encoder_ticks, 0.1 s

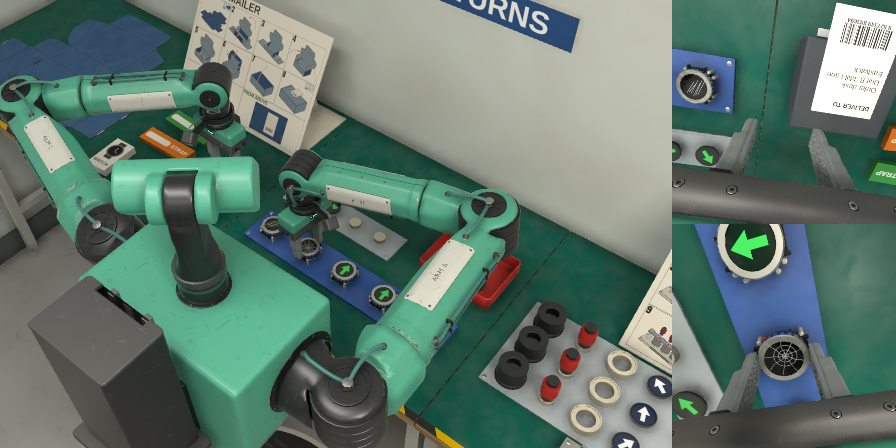R joints 93 1 -96 104 -89 83 -162, 413 127 39, 0 0 -100, -100 9 0, 49. L joints 109 76 -99 129 100 -95 50, 422 356 133, 0 0 -100, 4 100 0, 53. Torso joints 513. Base. Camera -328 -562 1226, 52 42 -74, 62 -78 -2
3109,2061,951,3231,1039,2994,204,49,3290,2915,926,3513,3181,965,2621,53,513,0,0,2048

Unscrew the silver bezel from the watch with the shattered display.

3108,2060,950,3230,1039,2994,204,64,3290,2915,926,3513,3181,965,2621,53,513,0,0,2048
